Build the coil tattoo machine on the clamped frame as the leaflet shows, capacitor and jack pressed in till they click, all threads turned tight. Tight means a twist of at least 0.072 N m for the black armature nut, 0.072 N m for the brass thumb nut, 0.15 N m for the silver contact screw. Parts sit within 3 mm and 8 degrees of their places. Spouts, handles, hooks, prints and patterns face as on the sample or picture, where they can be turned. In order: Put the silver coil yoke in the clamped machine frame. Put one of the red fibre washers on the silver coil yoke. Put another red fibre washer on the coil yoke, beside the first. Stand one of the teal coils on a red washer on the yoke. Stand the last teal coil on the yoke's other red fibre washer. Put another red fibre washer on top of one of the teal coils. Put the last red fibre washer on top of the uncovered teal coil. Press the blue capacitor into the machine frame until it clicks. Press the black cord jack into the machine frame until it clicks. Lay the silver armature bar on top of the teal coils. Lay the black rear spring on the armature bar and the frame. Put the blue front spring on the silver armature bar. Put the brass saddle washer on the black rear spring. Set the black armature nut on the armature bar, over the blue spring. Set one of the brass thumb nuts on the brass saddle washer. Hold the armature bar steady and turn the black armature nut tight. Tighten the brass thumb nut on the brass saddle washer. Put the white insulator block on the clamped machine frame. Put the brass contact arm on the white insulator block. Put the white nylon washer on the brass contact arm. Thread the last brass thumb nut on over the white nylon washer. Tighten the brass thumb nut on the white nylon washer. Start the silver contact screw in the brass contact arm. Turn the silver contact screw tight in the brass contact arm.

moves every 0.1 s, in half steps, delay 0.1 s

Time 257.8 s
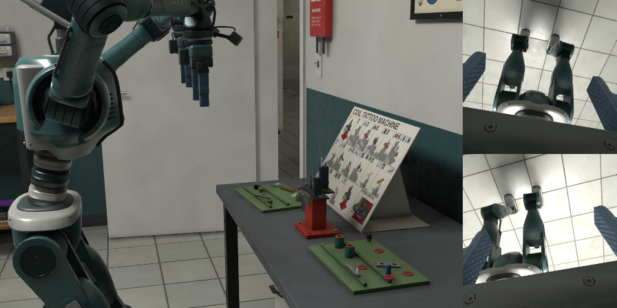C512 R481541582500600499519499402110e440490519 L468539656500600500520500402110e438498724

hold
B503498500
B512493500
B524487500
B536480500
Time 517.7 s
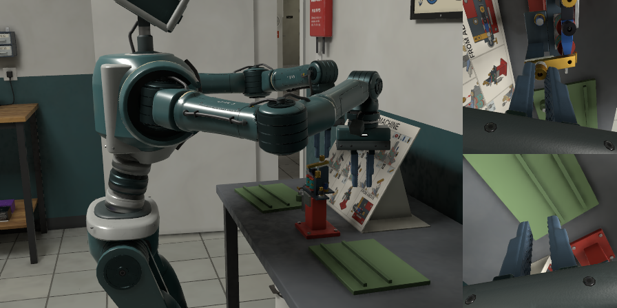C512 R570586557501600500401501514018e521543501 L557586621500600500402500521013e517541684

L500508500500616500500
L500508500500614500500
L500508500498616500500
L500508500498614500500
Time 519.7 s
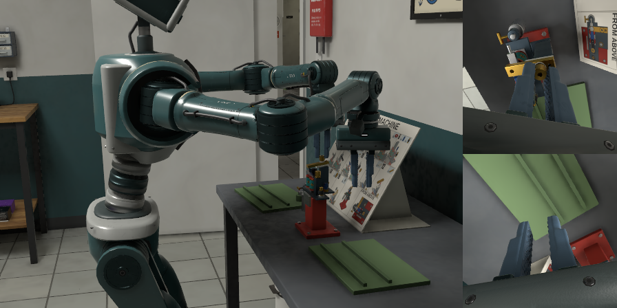C512 R570586557501600500401501514018e521543501 L557586621500600500593500464012e517539684

L500508502500614500500
L500508502500616498500
L502508502500616498500
L502508500500614500500
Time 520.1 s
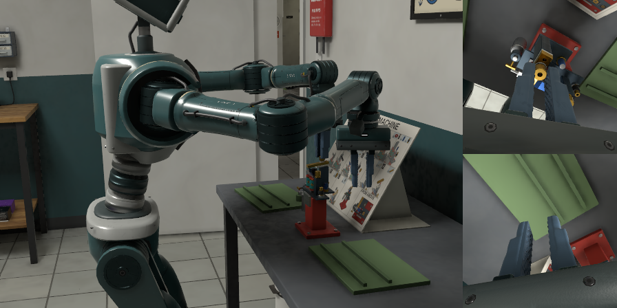C512 R570586557501600500401501514018e521543501 L557586621500600500537500407012e517539684

L502508500500614500500
L502508500500608500500
L500508500500568500500
L500508500500528500500
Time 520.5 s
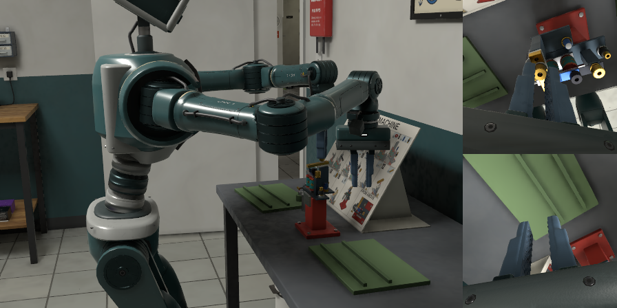C512 R569586557501600500401501514018e521543501 L557586621500600500453500412012e517538684

hold
hold
L500500500
hold
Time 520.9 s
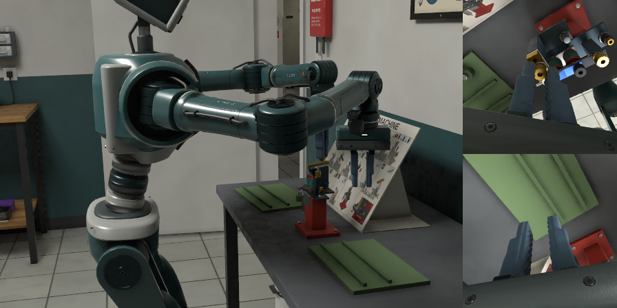C512 R570586557501600500401501514018e521543501 L557586621500600500448500415012e517538684

hold
hold
L500504500500500500510
L500506500500492500506
L500506500500454500500
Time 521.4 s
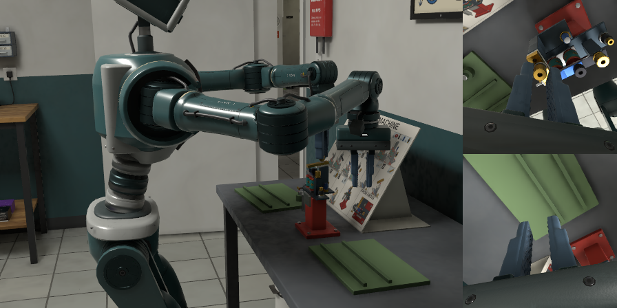C512 R570586557501600500401501514018e521543501 L557586621500600500448500414019e517538684

L502502500500414500500
L500500500500392502500
L500500500500386502500
L500500500500386500500
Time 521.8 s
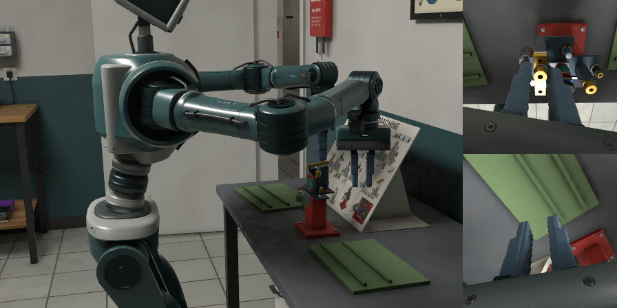C512 R570586557501600500401501514018e521543501 L557587621500600500518500402018e517539684

L500500500502388500500
L500500500502388500500
L500500500500388500500
L500500500500386500500
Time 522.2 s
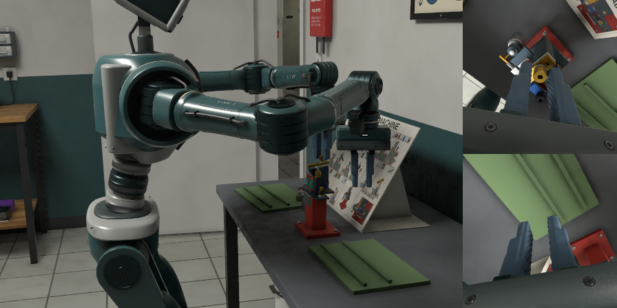C512 R570586557501600500401501514018e521543501 L557587621500600501579500438018e517539684

L500500500500388500500
L500500500500386500500
L500500500500386500500
L500500500500386502500
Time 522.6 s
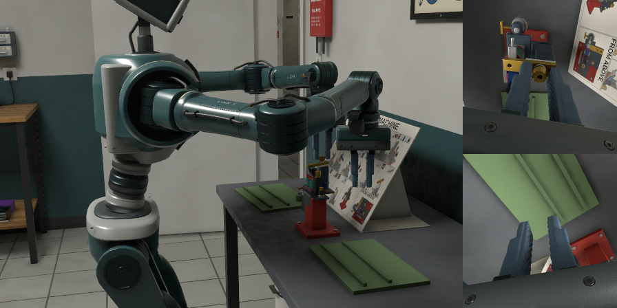C512 R570586557501600500401501514018e521543501 L557587621500600500599500516018e517539684

Re500500500 L500500500500388502500e500510498
L500500500500388500500
L500500500502386500500
L500500500502386500500
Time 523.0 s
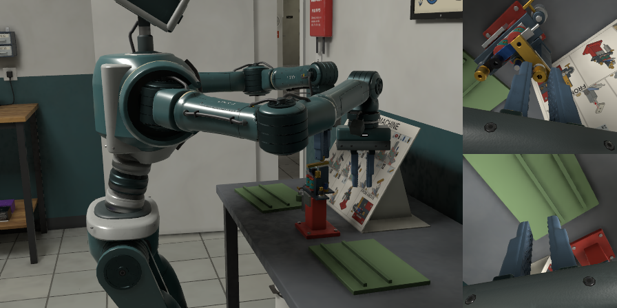C512 R570586557501600500401501514018e521543501 L557587621500600500556500583018e517540684

L500500500500388500500
L500500500500388500500
L500500500500386502500
L500500500500386502500
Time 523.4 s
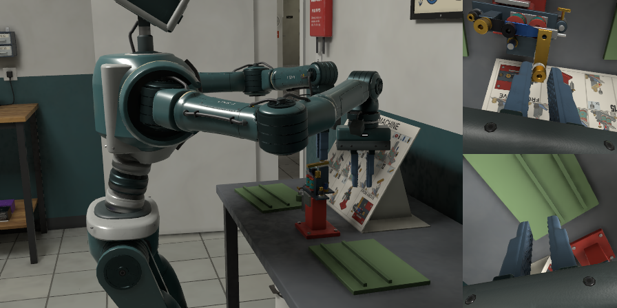C512 R570586557501600500401501514018e521543501 L557586621500600500467500594018e517540684

L500500500502388500500
L500500500502388500500
L500500500500388500500
L500500500500386500500
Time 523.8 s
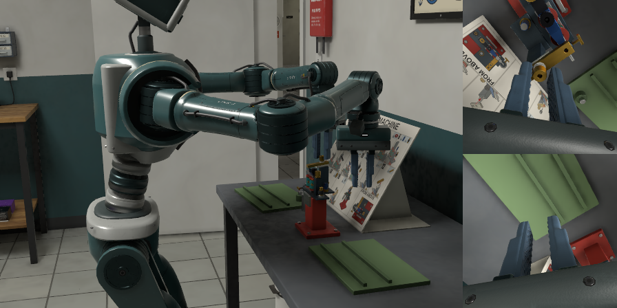C512 R570586557501600500401501514018e521543501 L557586621500600500413500549018e517541684

L500500500500394502500
L500500500500430502500e500508498
hold
hold
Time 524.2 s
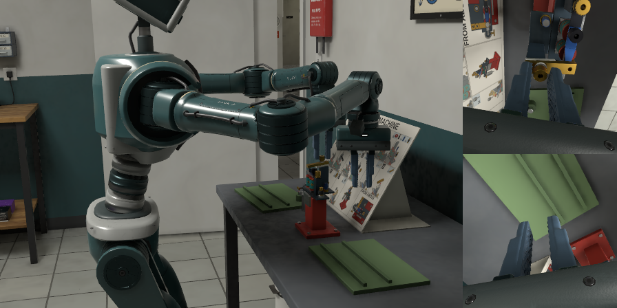C512 R570586557501600500401501514018e521544501 L557587621500600500401500490018e517542684

hold
L500500500500500498482
L500500500500508498500
L500500500500546498500
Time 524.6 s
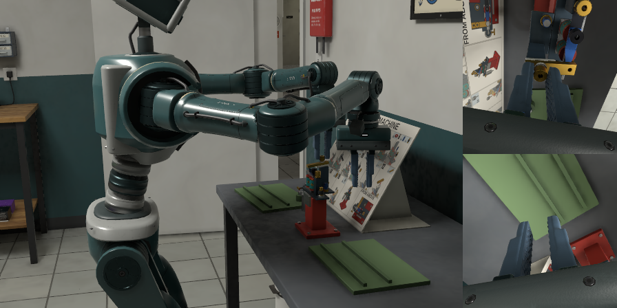C512 R570586557501600500401501514018e521543501 L557586621500600500400500492013e517542684

L500500500500588500500
L500500500500610500500
L500500500500608498500
L500502500500582498500
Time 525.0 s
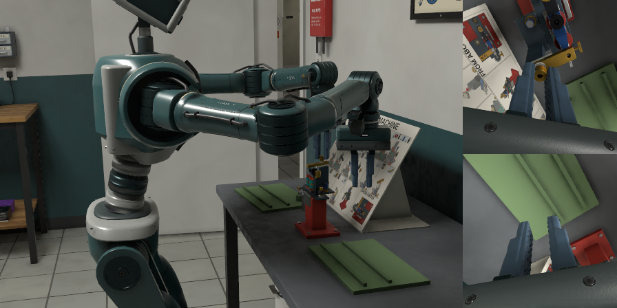C512 R570586557501600500401501514018e521543501 L557586621500600500418500558013e517541684

L500502500500556500500
L500502500500542500500
L500502500500538500500
L500502500500536500500
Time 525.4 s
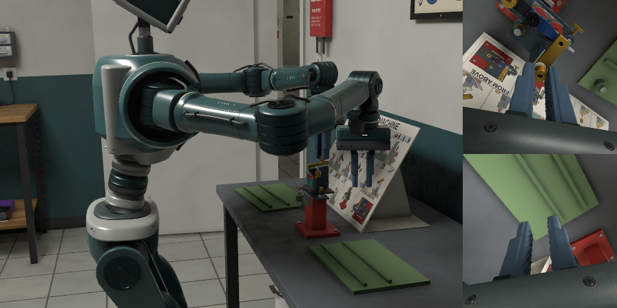C512 R570586557501600500401501514018e521543501 L557586621500600500441500581013e517541684

L500502502500542500500
L500502502500568500500
L500502502500596500500
L500502502500610498500
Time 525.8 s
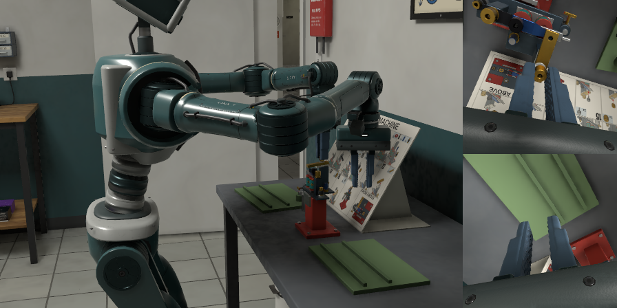C512 R570586557501600500401501514018e521543501 L557587621500600500479500598013e517541684

L500502502500612498500
L500502502500614500500
L500502502500612500500
L500502502500612500500
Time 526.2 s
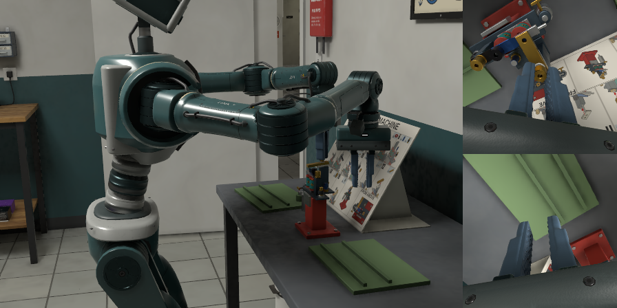C512 R570586557501600500401501514018e521543501 L557587621500600500557500582013e517540684

L500502502500612500500
L500502502500614500500
L500502502500614498500
L500502502500612498500
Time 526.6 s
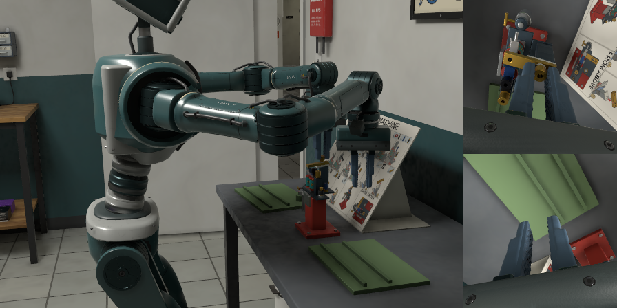C512 R570586557501600500401501514018e521543501 L557587621500600500600500504013e517539684

L500502502500614498500
L500502502502614500500
L502502502502614500500
L502502502500614500500
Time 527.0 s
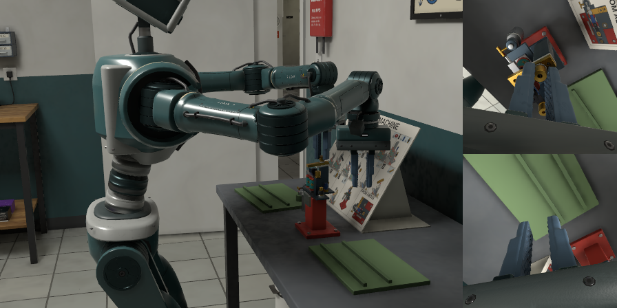C512 R570586557501600500401501514018e521543501 L557587621500600500571500429013e517539684

L502502502500612500500
L502502502500614498500
L502502502500614498500
L502502502500612500500
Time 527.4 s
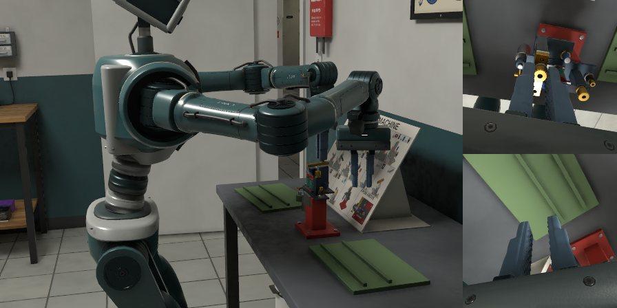C512 R570586557501600500401501514018e521543501 L557587621500600500495500400013e517539684

L502502502500604500500
L502502502500568500500
hold
hold
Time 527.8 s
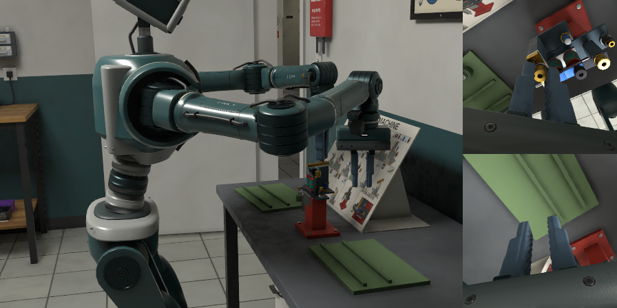C512 R570586557501600500401501514018e521543501 L557587621500600500448500415013e517539684

hold
L502500500500500500510
L502500500500492500505
L500500500500454500500
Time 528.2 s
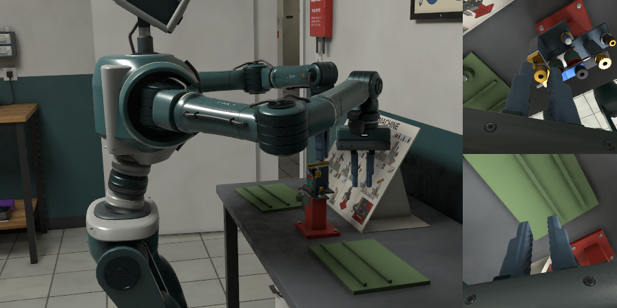C512 R570586557501600500401501514018e521543501 L557587622500600500449500414019e517539684

L498500500500412500500
L500500500500392500500
L500500500500388500500
L500500500500388500500
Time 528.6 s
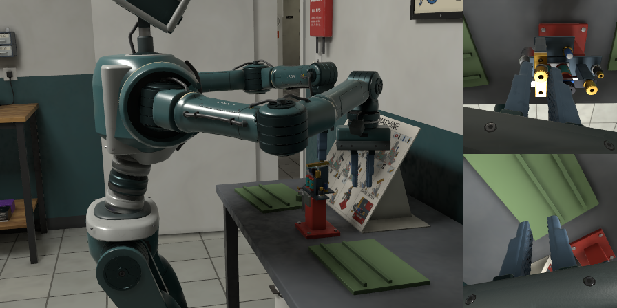C512 R570586557501600500401501514018e521543501 L557587622500600500507500400018e517539684

L500500500500386500500
L500500500500386500500
L500500500500386500500
L500500500500388500500
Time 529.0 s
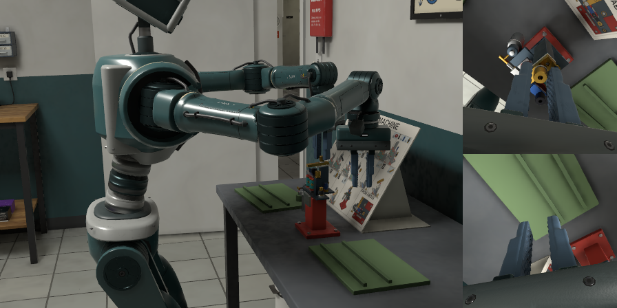C512 R570586557501600500401501514018e521543501 L557587622500600501585500447018e517539684

L500500500500388500500
L500500500500386500500
L500500498500388500500
L500500498500388500500
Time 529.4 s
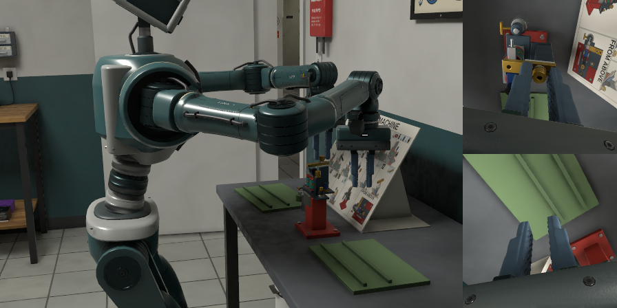C512 R570586557501600500401501514018e521543501 L557587622500600501599499516018e517539684

L500500500500386500500
L500500500500388500500e500508502
L500500500500386500500
L500500500500386500500
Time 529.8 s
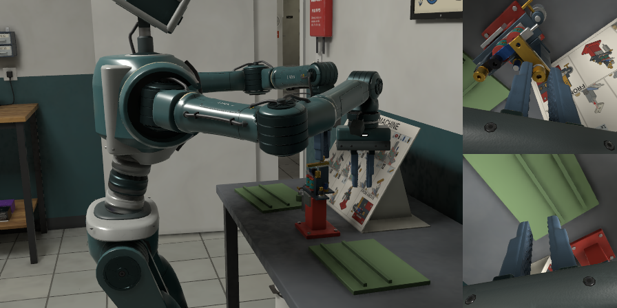C512 R570586557501600500401501514018e521544501 L557587621500600501556499583018e517539684

L500500500500386500500
L500500500500388500500
L500500500500388500500
L500500500500386500500
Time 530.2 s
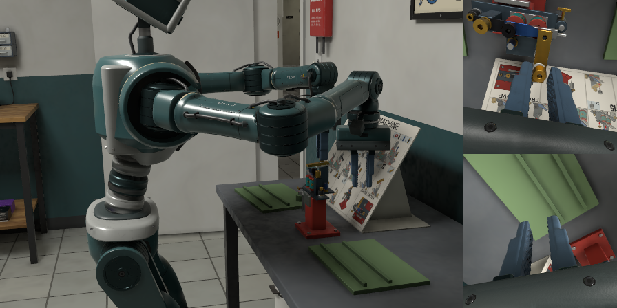C512 R570586557501600500401501514018e521544501 L557587621500600501477500597018e517540684

L500500500500386500500
Re498500500 L500500500500386500500e500510500
L500500500500388500500
L500500500500388500500
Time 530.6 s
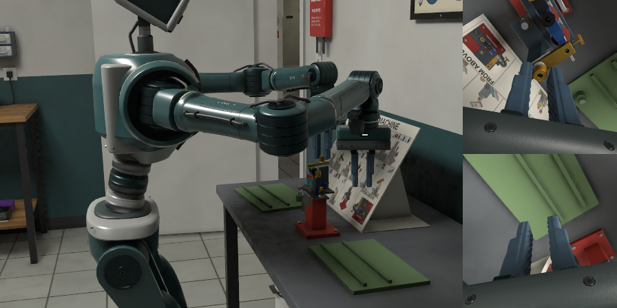C512 R570586557501600500401501514018e521544501 L557586621500600500413500549018e517541684

L500502500500394500500
L500500500500430500500
hold
hold
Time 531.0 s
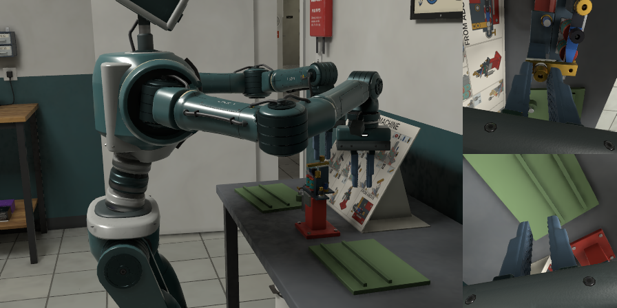C512 R570586557501600500401501514018e521544501 L557587621501600501401501490018e517542684

hold
L498498500498500502482
L498498500498508502500
L500500500498546500500
L498500500500588500500
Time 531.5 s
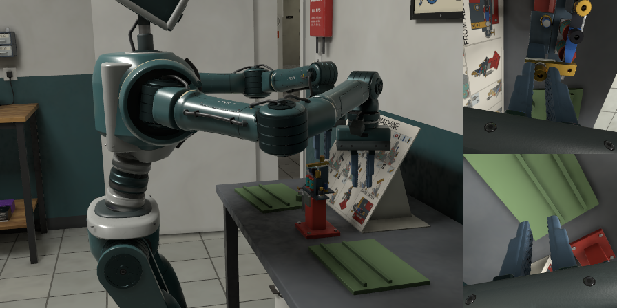C512 R570586557501600500401501514018e521544501 L557586621500600500400500492013e517542684

L498500500500610500500
L498500500500614500500
L498500500500614498500
L498500500498614498500
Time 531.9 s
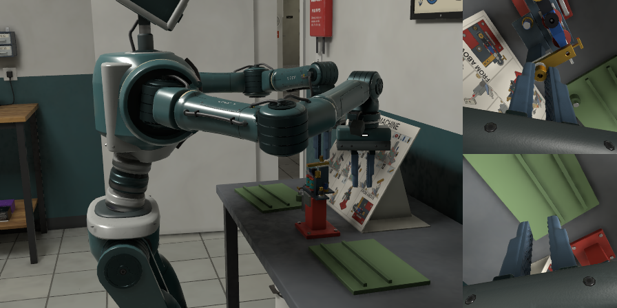C512 R570586557501600500401501514018e521544501 L557587621500600500419500559013e517541684

L498500500498612500500
L498500500500612500500
L498500502500614500500
L498500502498614500500
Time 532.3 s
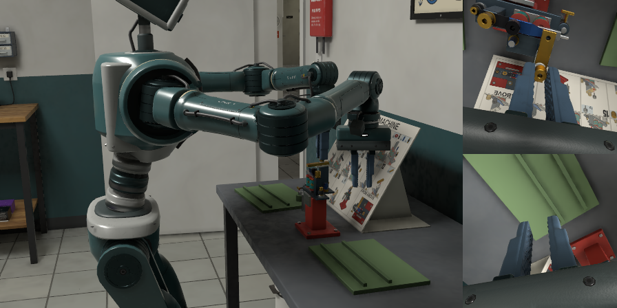C512 R570586557501600500401501514018e521544501 L557587621500600500488500599013e517540684

L498500502498614498500
L498500502498614498500
L498500502500614500500
L498500502500612500500
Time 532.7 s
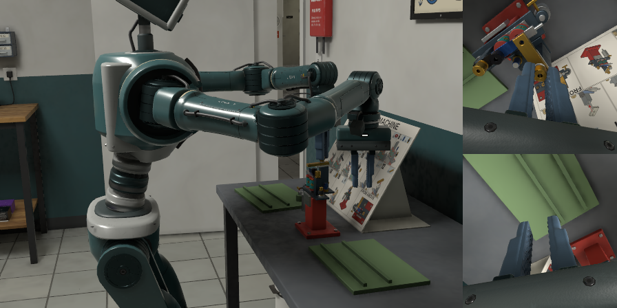C512 R570586557501600500401501514018e521544501 L557587621500600499573500569013e517540685

L498500502500612500500
L498500502500614498500
L498500502500614498500
L498500502500614498500
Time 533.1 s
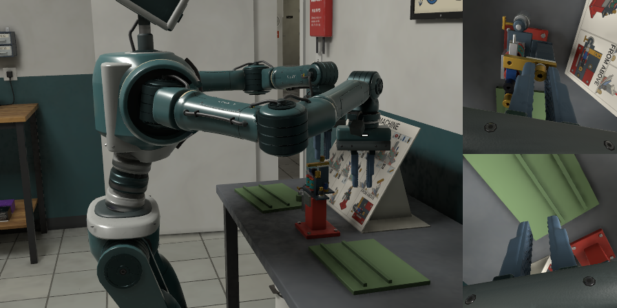C512 R570586557501600500401501514018e521544501 L557587621500600499600500504013e517539685

L498500502500614500500
L500500502500614500500
L500500502500612498500
L500500502500614498500
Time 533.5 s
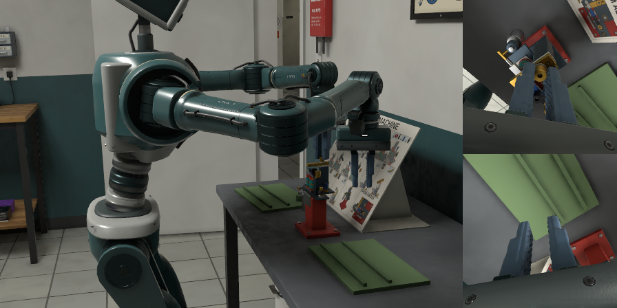C512 R570586557501600500401501514018e521544501 L557587621500600500563500422013e517539684

L500500502500614498500
L500500502500614500500
L500500502498612500500
L500500502498606500500
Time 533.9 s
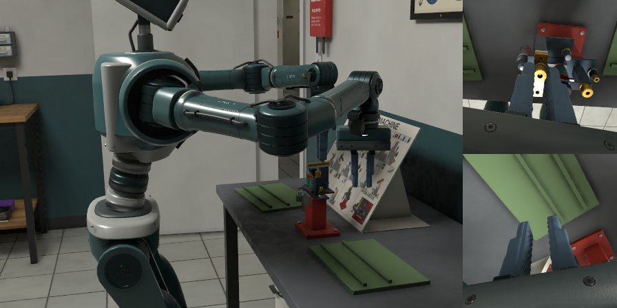C512 R570586557501600500401501514018e521544501 L557587621500600500496500400013e517538684

L500500502500568500500
L500500500500526500500
hold
hold
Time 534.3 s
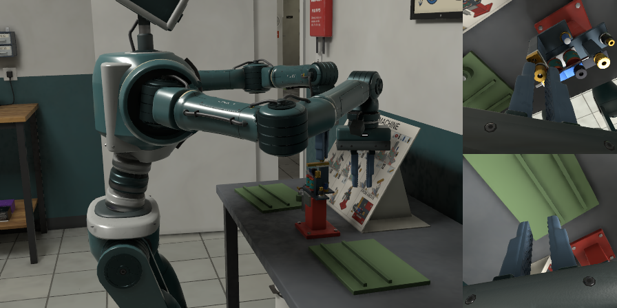C512 R570586557501600500401501514018e521544501 L557587621500600500448500415013e517538685

L500500500500500500510
L500500500500494500505
L500500500500456500500
L500500500500412500500
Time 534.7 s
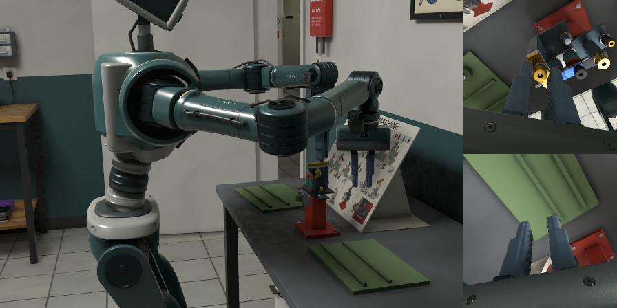C512 R570586557501600500401501514018e521544501 L557587621500600500459500409018e517538685

L500500500500390500500
L500500500500386500500
L500500500500386502500
L500500500500388502500
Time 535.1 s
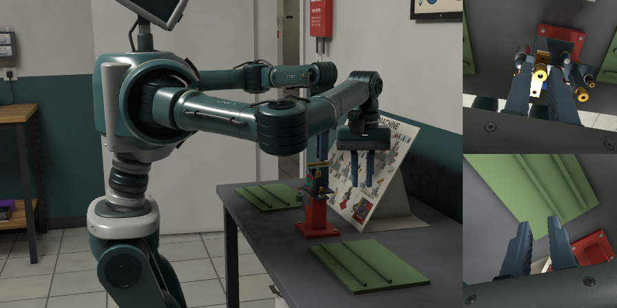C512 R570586557501600500401501514018e521544501 L557587621500600500528500404018e516538685

L500500500502386502500
L500500500502386502500e500508498
Re500498500 L500500500500386500500
L500500500500386500500
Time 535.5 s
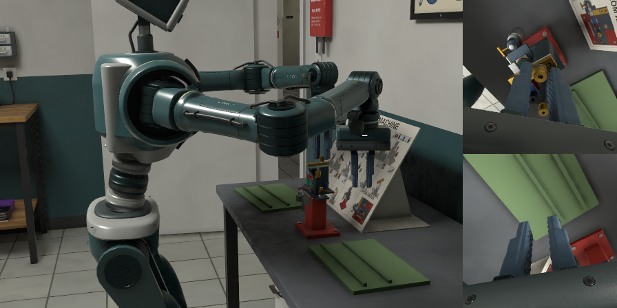C512 R570586557501600500401501514018e521544501 L557587621500600500594500465018e517539685

L500498500500386500500
L498502500500388502500
L500500500500388502500
L500500500502386502500
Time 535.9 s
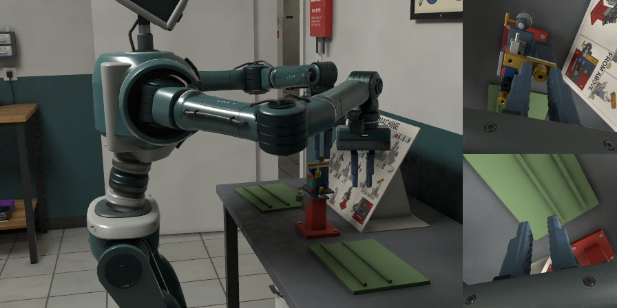C512 R570586557501600500401501514018e521543501 L557587621500600499590500544018e516539685

L500500500502386500500
L500500500500388500500e500512500
L500500500500386500500
L500500500500386502500
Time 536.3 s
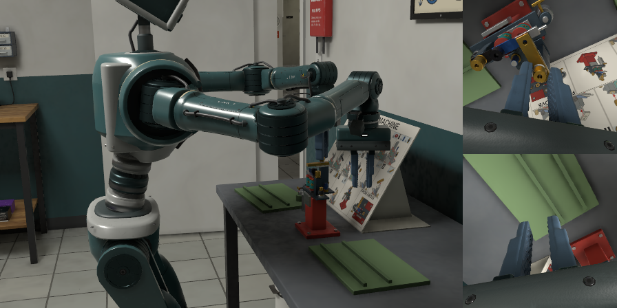C512 R570586557501600500401501514018e521544501 L557587621500600499537500593018e516540685

L500498500500388502500
L500500500502388502500
L500502500502386500500
L500500500502386500500
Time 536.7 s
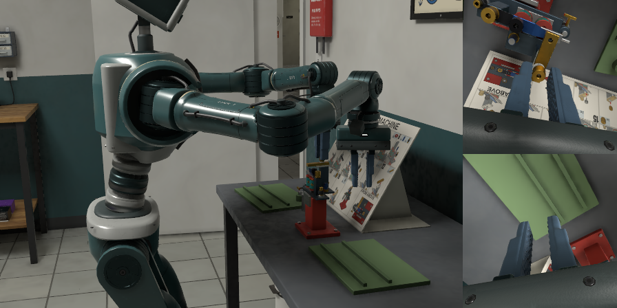C512 R570586557501600500401501514018e521544501 L557587621500600500457500590018e517541684

L500500500500388502500
L500500500500386502500
L500500500500386500500
L500500500500396500500
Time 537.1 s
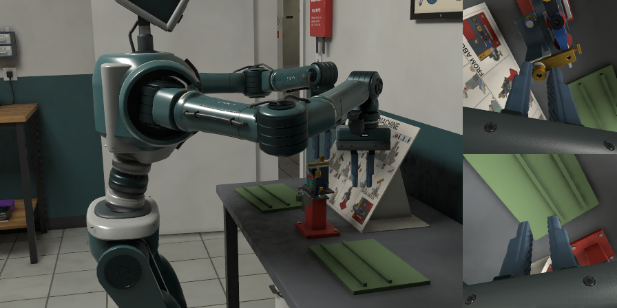C512 R570586557501600500401501514018e521544501 L557587621500600500405500530018e517541684

L500500500500432500500
L500500500500474502500
hold
hold
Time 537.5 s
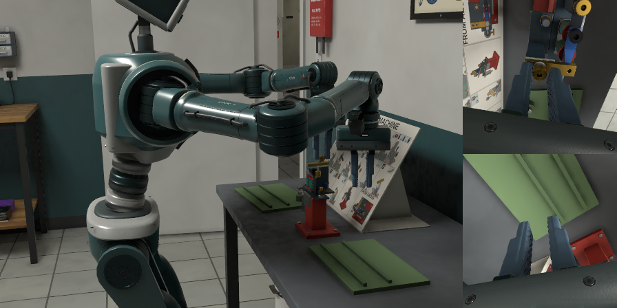C512 R570586557501600500401501514018e521544501 L557587621500600499401500490018e516542684

L500502500502502498482
L500502500502510498500
L500502500502546498500
L498502500500586500500
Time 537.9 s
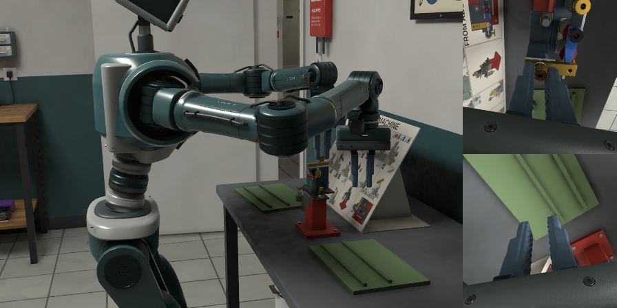C512 R570586557501600500401501514018e521544501 L557587621500600501400500504013e517542684

L498502500500608500500
L498502500500612500500
L498502500500612500500
L498502500500612500500
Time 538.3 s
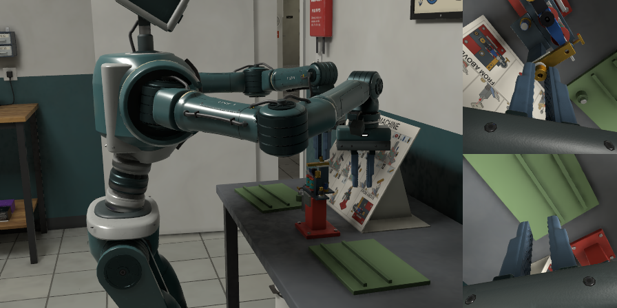C512 R570586557501600500401501514018e521544501 L557587621501600500425500567013e517541684

L498502500500612500500
L498502500500614500500
L496502501500612500500
L496502501500612500500
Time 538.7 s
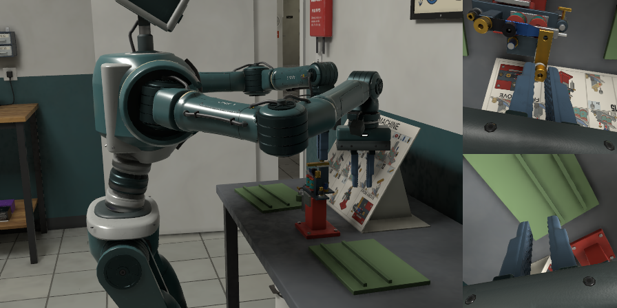C512 R570586557501600500401501514018e521544501 L557587621501600500507500600013e517540684

L496502501502612500500
L498502502502612500500
L498502502500612500500
L498502502500612502500
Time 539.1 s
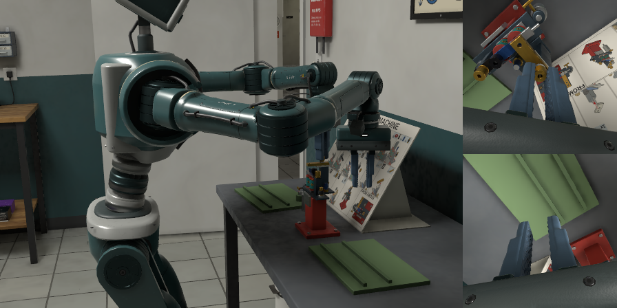C512 R570586557501600500401501514018e521544501 L557587621501600500577499563012e517539684

L498502502502612502500
L498502502502612500500
L498502502500612500500
L498502502500612500500
